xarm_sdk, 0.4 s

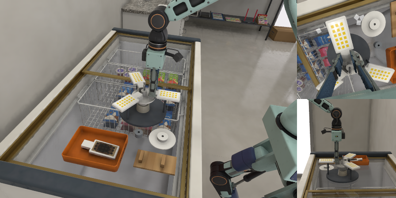R 545 -100 124, 0 0 -100, 1 100 0, 27. Base. Camera 463 568 605, 12 -78 -62, -98 -19 6
arm.set_servo_cartesian([544.6, -99.5, 124.1, 179.8, -0.1, 179.7])
arm.set_gripper_position(165)
base.move(0.0, 0.0, 0.0)

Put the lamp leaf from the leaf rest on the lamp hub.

arm.set_servo_cartesian([544.6, -99.5, 124.0, 179.9, 0.1, 179.7])
arm.set_gripper_position(358)
base.move(-0.1, 0.1, 0.0)
